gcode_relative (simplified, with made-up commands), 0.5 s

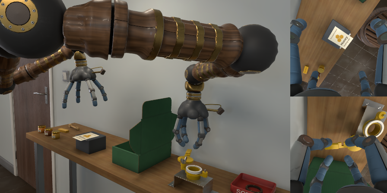R 706 -15 993, -1 -1 -100, -97 23 1, 54, tips 0 -37 179, 37 0 179, 0 37 179, -36 0 179. L 424 463 1108, 9 -8 -99, 6 -99 9, 195, tips 0 110 179, 110 0 179, 0 -110 179, -110 0 179. Base. Camera 26 -686 1317, 55 82 -15, 84 -55 3

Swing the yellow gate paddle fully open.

T1 G91 G1 X13.0 Y17.7 Z-43.9 A0.0 B-0.1 C2.7 S54.1
T2 G91 G1 X-0.4 Y-0.3 Z0.3
